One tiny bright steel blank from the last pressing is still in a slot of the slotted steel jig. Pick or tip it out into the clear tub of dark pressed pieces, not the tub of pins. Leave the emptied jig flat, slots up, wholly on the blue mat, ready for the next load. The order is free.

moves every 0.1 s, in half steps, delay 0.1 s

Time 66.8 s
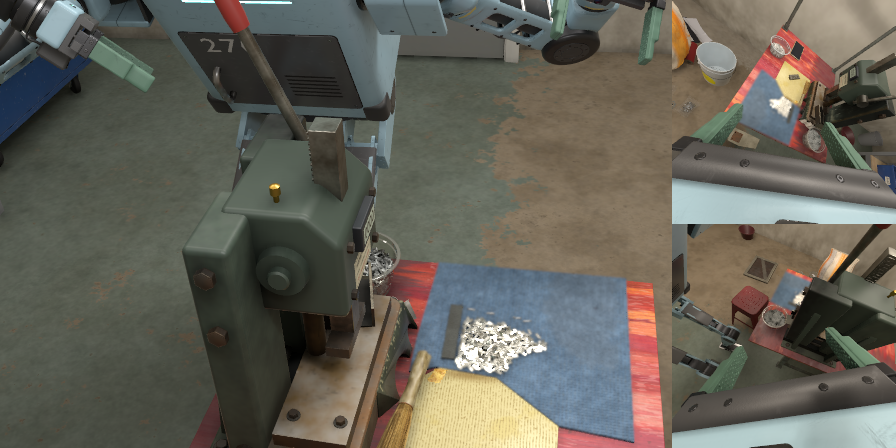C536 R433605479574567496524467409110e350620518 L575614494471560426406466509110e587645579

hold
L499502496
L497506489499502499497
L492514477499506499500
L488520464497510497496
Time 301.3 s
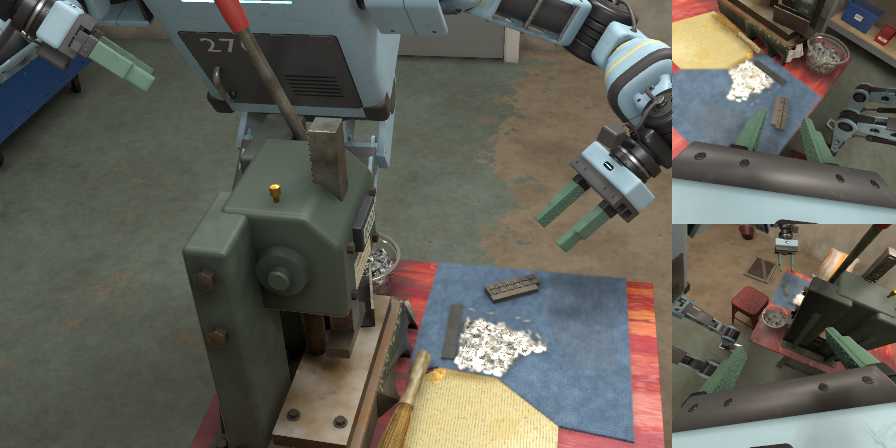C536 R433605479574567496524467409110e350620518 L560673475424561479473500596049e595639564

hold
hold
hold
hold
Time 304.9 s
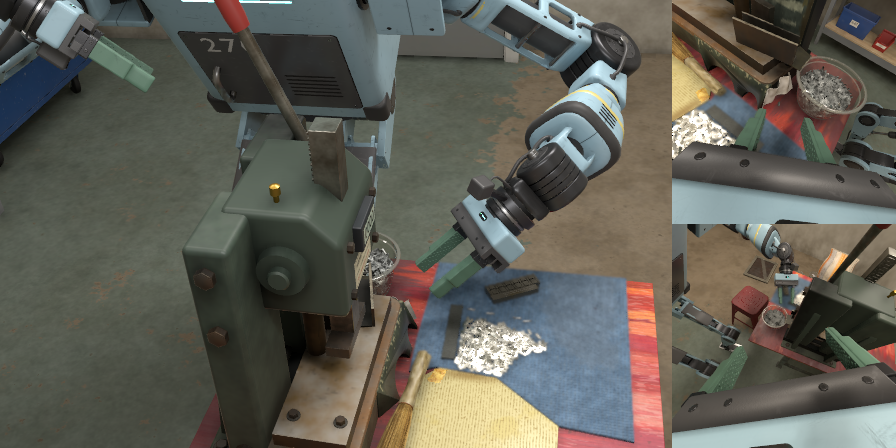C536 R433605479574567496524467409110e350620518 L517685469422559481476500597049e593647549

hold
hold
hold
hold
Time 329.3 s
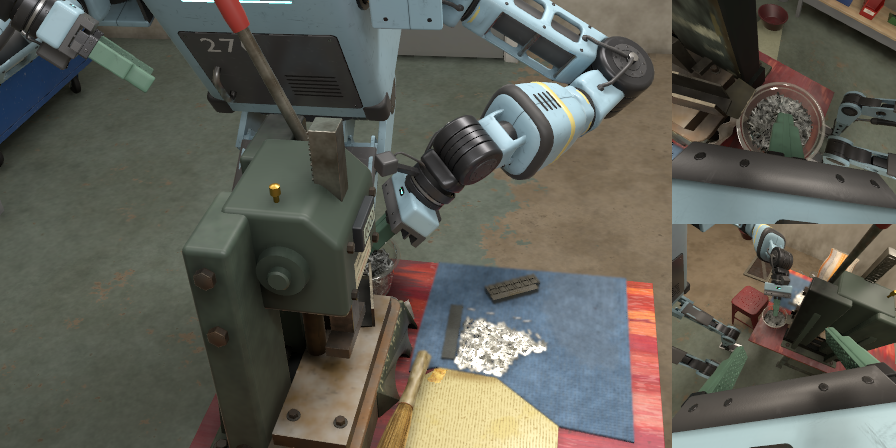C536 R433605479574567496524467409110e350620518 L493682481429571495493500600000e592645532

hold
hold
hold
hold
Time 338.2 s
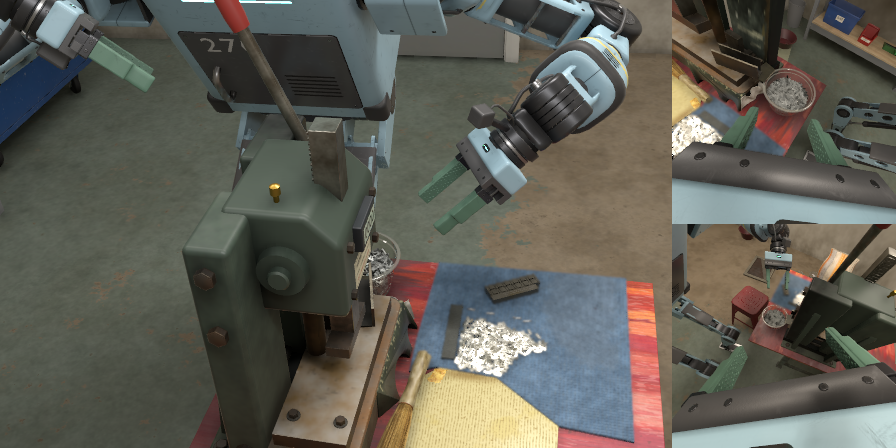C536 R433605479574567496524467409110e350620518 L520667483422561486483500598069e596640560

hold
hold
hold
hold
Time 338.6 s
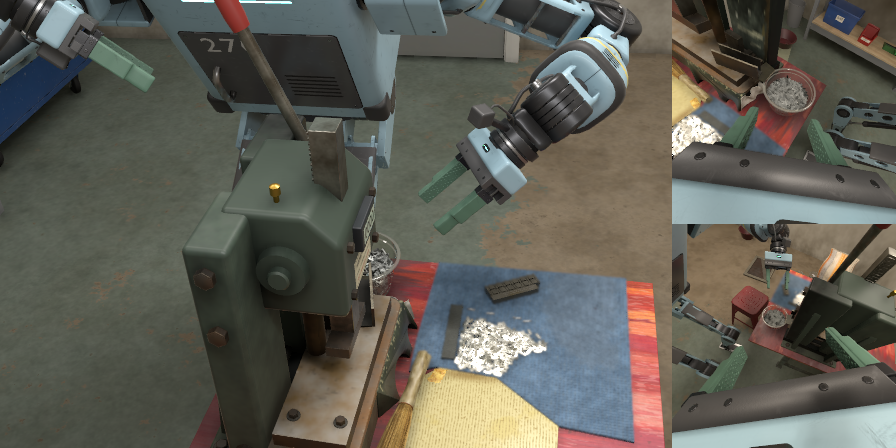C536 R433605479574567496524467409110e350620518 L520667483422561486483500598069e596640560

hold
hold
hold
hold
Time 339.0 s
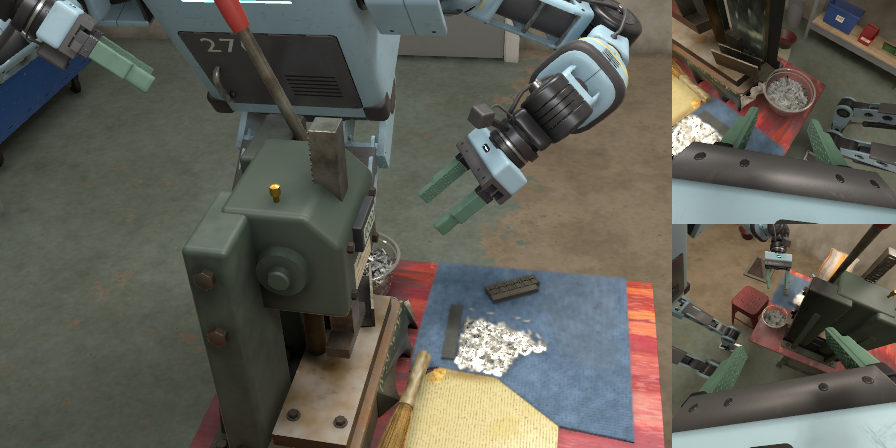C536 R433605479574567496524467409110e350620518 L520667483422561486483500598069e596640560

hold
hold
hold
hold
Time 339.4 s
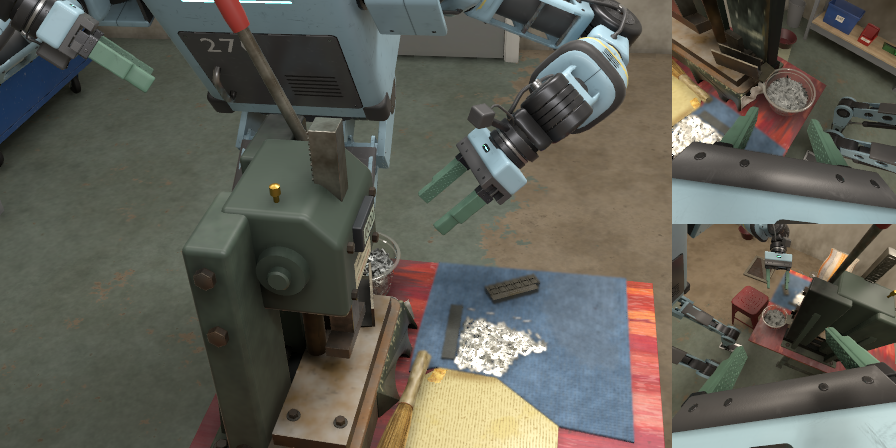C536 R433605479574567496524467409110e350620518 L520667483422561486483500598069e596640560

hold
hold
hold
hold
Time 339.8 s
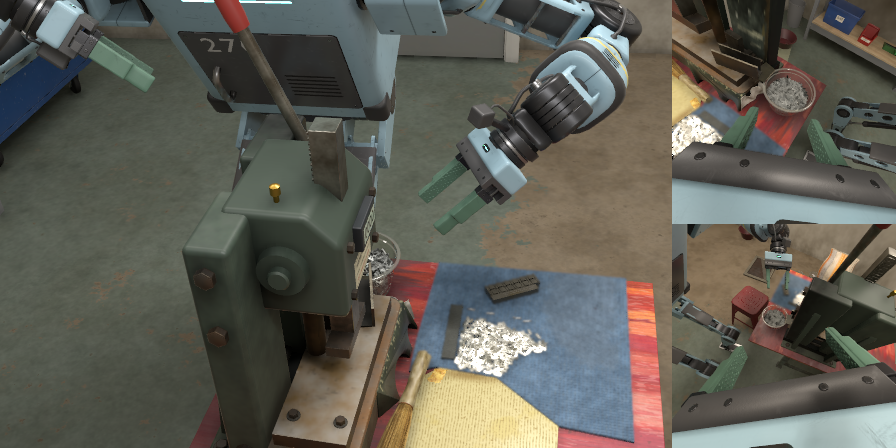C536 R433605479574567496524467409110e350620518 L520667483422561486483500598069e596640560

hold
hold
hold
hold
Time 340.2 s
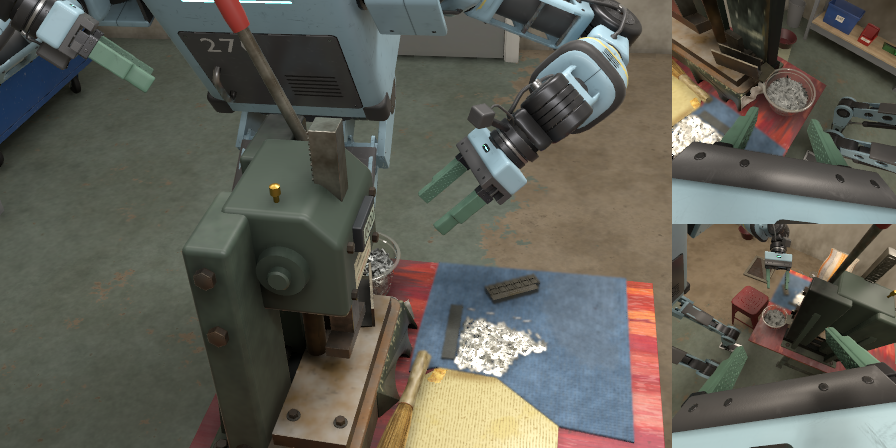C536 R433605479574567496524467409110e350620518 L520667483422561486483500598069e596640560

hold
hold
hold
hold
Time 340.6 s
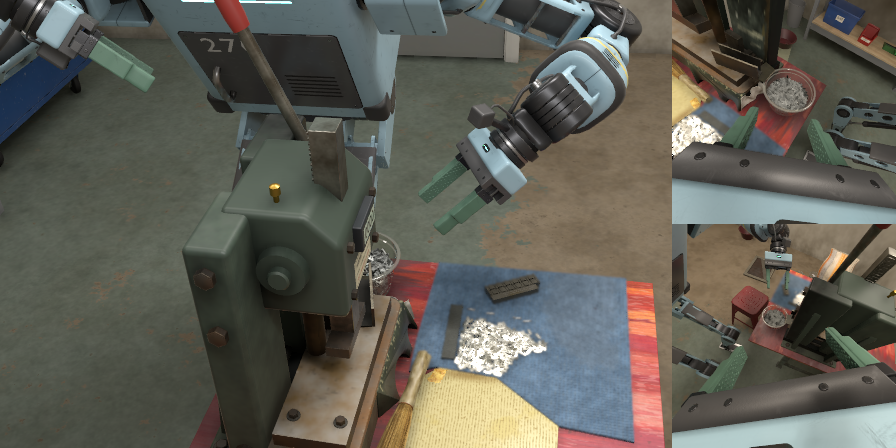C536 R433605479574567496524467409110e350620518 L520667483422561486483500598069e596640560

hold
hold
hold
hold
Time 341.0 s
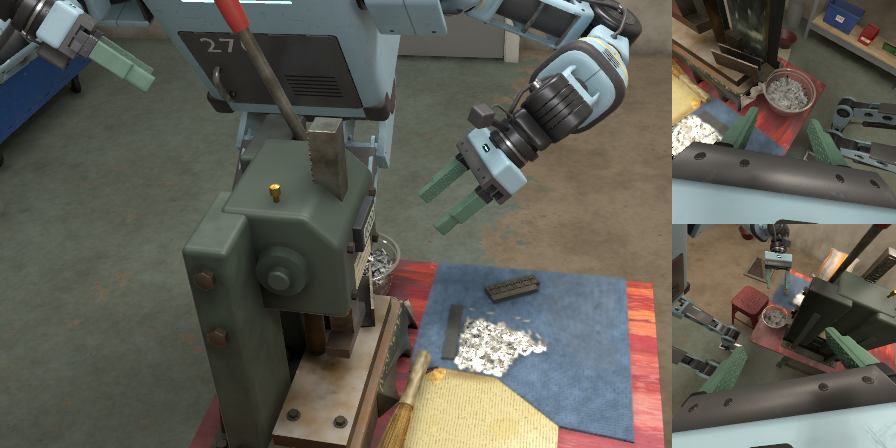C536 R433605479574567496524467409110e350620518 L520667483422561486483500598069e596640560

hold
hold
hold
hold
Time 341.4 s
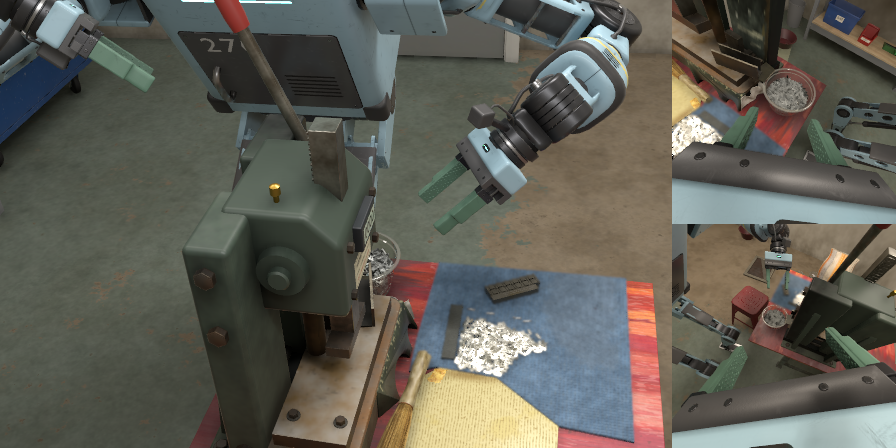C536 R433605479574567496524467409110e350620518 L520667483422561486483500598069e596640560

hold
hold
hold
hold
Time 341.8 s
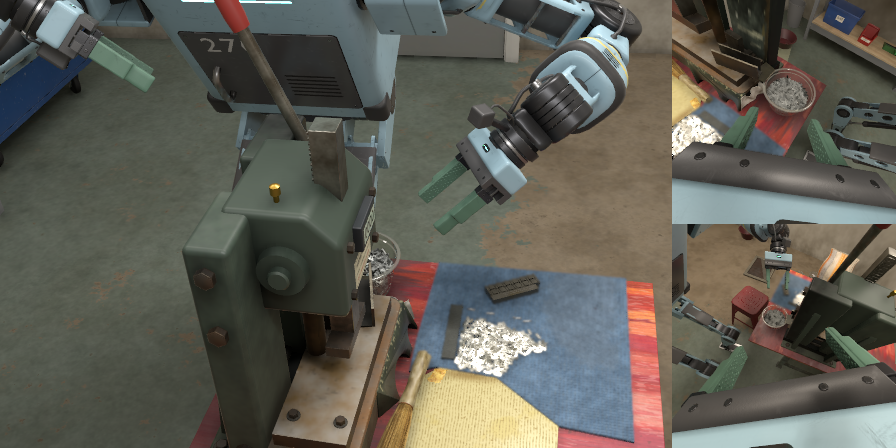C536 R433605479574567496524467409110e350620518 L520667483422561486483500598069e596640560

hold
hold
hold
hold
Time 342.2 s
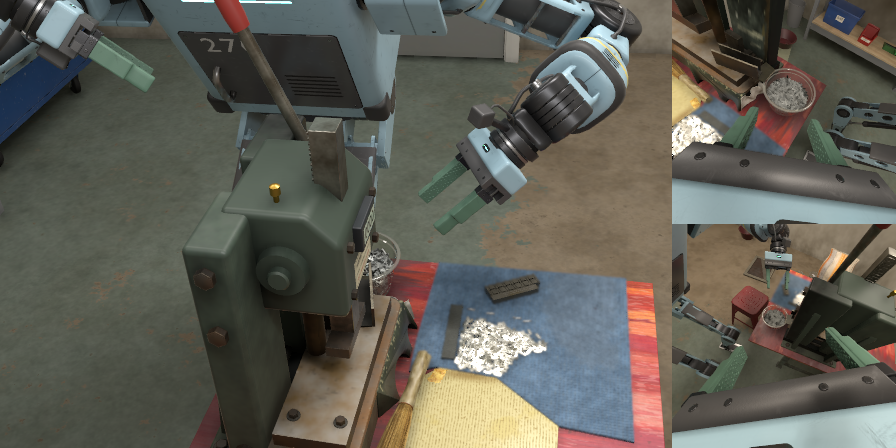C536 R433605479574567496524467409110e350620518 L520667483422561486483500598069e596640560

hold
hold
hold
hold
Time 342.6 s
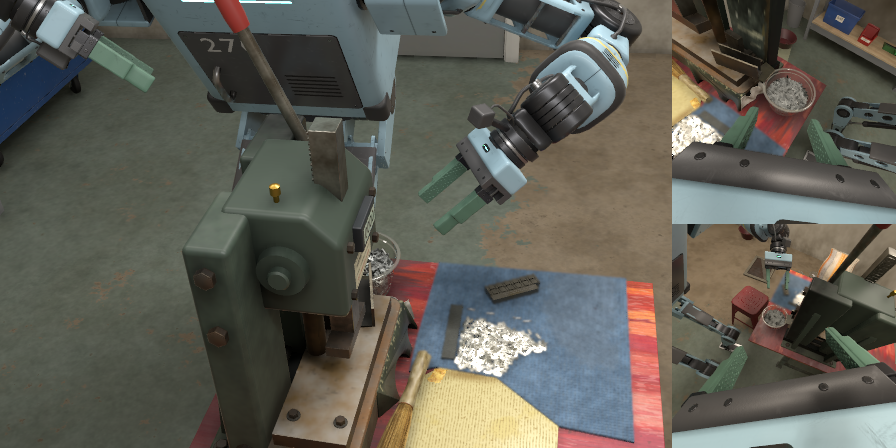C536 R433605479574567496524467409110e350620518 L520667483422561486483500598069e596640560

hold
hold
hold
hold
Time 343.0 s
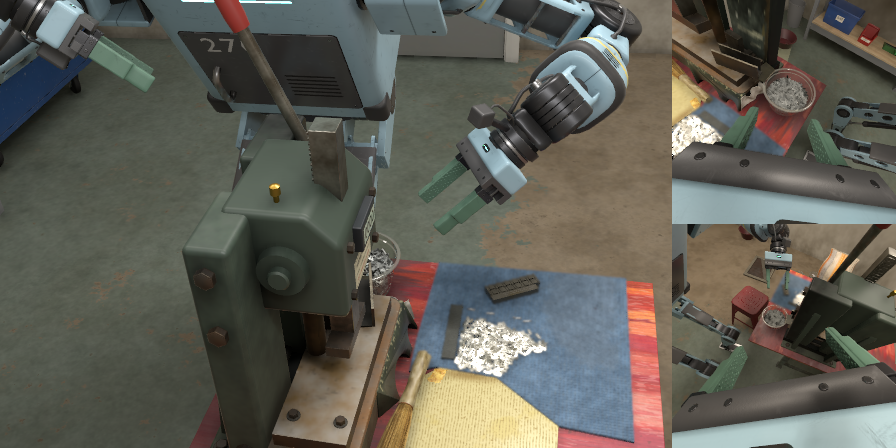C536 R433605479574567496524467409110e350620518 L520667483422561486483500598069e596640560

hold
hold
hold
hold
hold
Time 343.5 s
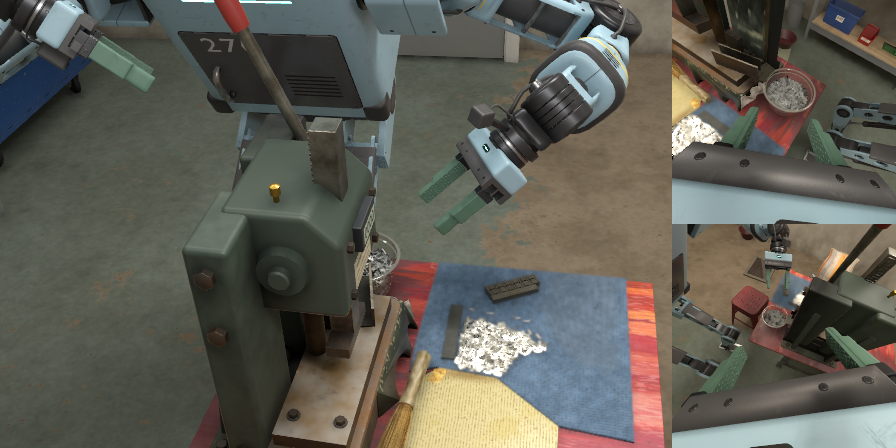C536 R433605479574567496524467409110e350620518 L520667483422561486483500598069e596640560

hold
hold
hold
hold
